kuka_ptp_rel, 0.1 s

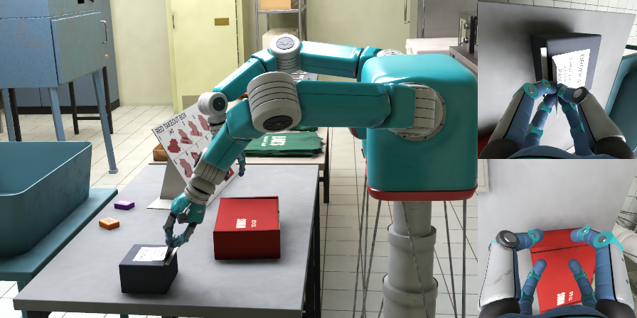R joints 97 35 -108 71 122 -75 -97, 500 -166 148, -23 -3 -97, -76 63 16, 50, tips 0 -32 123, 31 0 123, 0 31 123, -31 0 123. L joints 94 52 -117 95 62 -38 -54, 584 262 112, 51 -1 -86, 62 70 36, 0, tips 0 4 124, 9 0 123, 0 -9 122, -7 0 124. Torso joints 486. Base. Camera 198 1634 714, 15 -95 -28, -99 -14 -4

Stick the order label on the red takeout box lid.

R: PTP_REL {A1 0.01, A2 0.01, A3 0.02, A4 -0.02, A5 0.01, A6 -0.05, A7 -0.02}
L: PTP_REL {A1 0.83, A2 0.09, A3 0.15, A4 -0.64, A5 2.12, A6 -0.13, A7 -1.91}
L: GRIP(0.1)
L: SET_index({index_x 1.0, index_y 0.0, index_z 0.3})
L: SET_middle({middle_x 0.0, middle_y -1.4, middle_z 1.1})
